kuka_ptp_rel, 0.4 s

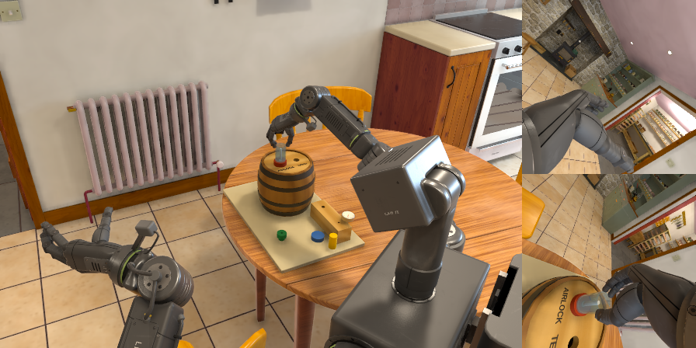R joints 89 50 -55 39 80 -75 -51, 652 -506 251, 13 -22 -97, 86 52 0, 27, tips 12 19 105, 20 59 106, 6 59 106, -8 34 55, -18 33 50. L joints 66 63 -35 132 19 -77 153, 538 265 474, 88 -47 11, -47 -88 3, 81, tips 13 10 103, 18 -89 104, 3 -89 105, -11 -90 102, -24 -88 86. Torso joints 617. Base. Camera -69 580 949, 50 -68 -53, -80 -59 0

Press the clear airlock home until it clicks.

R: PTP_REL {A1 -0.97, A2 0.20, A3 0.18, A4 0.28, A5 0.21, A6 0.64, A7 -0.10}
R: GRIP(6.3)
R: SET_thumb({thumb_x 0.2, thumb_y 9.6, thumb_z -4.6})
R: SET_index({index_x -0.8, index_y -4.6, index_z -2.2})
R: SET_middle({middle_x -1.0, middle_y -5.6, middle_z -1.9})
R: SET_ring({ring_x 0.0, ring_y 0.0, ring_z -2.6})
R: SET_little({little_x 0.7, little_y 0.0, little_z -3.5})
L: PTP_REL {A1 0.07, A2 -0.22, A3 -0.13, A4 -0.17, A5 -0.11, A6 -0.02, A7 -0.10}
